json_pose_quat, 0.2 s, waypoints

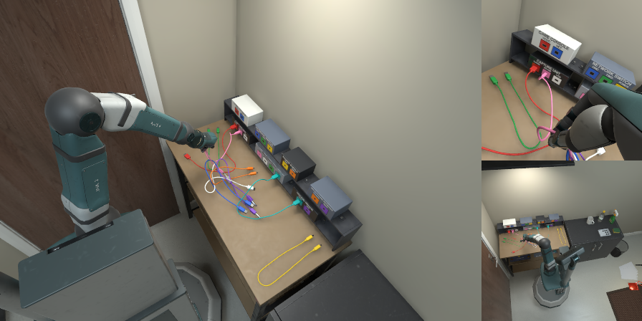R 281 -412 179, 28 7 -96, 4 -100 -6, 0, tips 15 42 125, 17 51 126, 7 45 65. Base. Camera -416 -143 977, 55 -35 -76, -51 -86 3
{"arm": {"position": [0.281, -0.412, 0.179], "rotation": [0.035, -0.989, -0.015, -0.143], "gripper": 0.000, "thumb": [0.015, 0.042, 0.125], "index": [0.017, 0.051, 0.126], "middle": [0.007, 0.045, 0.065]}, "base": [0.000, 0.000, 0.000]}

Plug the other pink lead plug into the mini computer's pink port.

{"arm": {"position": [0.277, -0.415, 0.203], "rotation": [0.042, -0.990, -0.018, -0.136], "thumb": [0.017, 0.057, 0.120], "index": [0.019, 0.038, 0.121], "middle": [0.007, 0.045, 0.063]}}
